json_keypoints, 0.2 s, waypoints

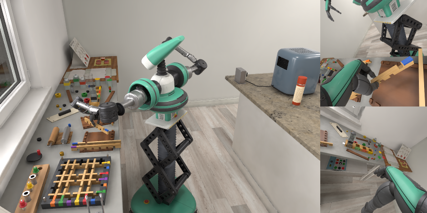R 319 -398 332, 1 1 -100, 99 17 1, 96, tips 15 -12 123, 21 106 124, 4 106 125, -13 107 122, -28 104 102. L 316 351 101, 0 0 -100, 12 99 0, 0, tips 15 -36 124, 17 -57 126, 6 -45 63, -11 -43 56, -22 -42 51. Base. Camera -834 1364 962, 48 -76 -44, -85 -53 -1
{"right": {"points": [317.6, -399.2, 451.7, 261.5, -408.3, 331.2, 375.7, -388.3, 332.3], "thumb": [15.0, -12.0, 123.1], "index": [21.1, 105.7, 124.2], "middle": [4.0, 106.3, 125.3], "ring": [-12.5, 106.7, 121.6], "little": [-28.1, 104.4, 102.2]}, "left": {"points": [316.3, 350.6, 221.3, 317.5, 361.0, 101.4, 315.1, 341.1, 101.3], "thumb": [15.2, -36.0, 124.3], "index": [16.5, -57.2, 126.0], "middle": [6.2, -44.6, 62.8], "ring": [-10.5, -42.6, 55.7], "little": [-22.2, -42.1, 51.1]}, "base": [0.0, 0.0, 0.000]}

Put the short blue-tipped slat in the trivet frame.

{"right": {"points": [317.3, -398.6, 451.2, 261.0, -407.7, 330.8, 375.3, -388.0, 331.7]}, "left": {"points": [282.0, 408.0, 221.1, 280.9, 418.2, 101.1, 281.1, 398.2, 101.0], "thumb": [16.1, -45.3, 121.3], "index": [17.7, -47.9, 122.5], "middle": [6.2, -44.7, 62.8], "ring": [-10.7, -42.8, 55.3], "little": [-21.4, -41.2, 51.0]}, "base": [-0.2, 0.4, 0.000]}
